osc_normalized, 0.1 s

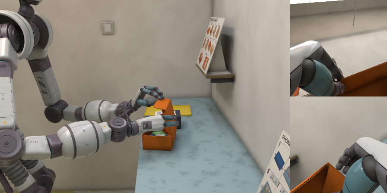R 742 -182 905, 58 79 -21, 82 -55 18, 58, tips 21 18 153, 30 96 154, 6 96 154. L 721 -26 964, 83 -55 -10, -8 5 -100, 0, tips 22 -49 153, 30 -66 155, 6 -66 154. Base. Camera 604 -1655 1388, 3 97 -24, 100 -4 -3

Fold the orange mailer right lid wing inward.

[0.001, 0.004, 0.001, 0.000, 0.000, 0.000, 0.11, -0.006, 0.024, 0.000, 0.000, -0.019, 0.000, 0.000, -0.019, 0.000, 0.000, 0.000, 0.000, 0.000, 0.000, 0.000, 1.00, 0.000, 0.000, 0.000, 0.000, 0.000, 0.000, 0.000, 0.000, 0.000, 0.000, 0.000, 0.000]
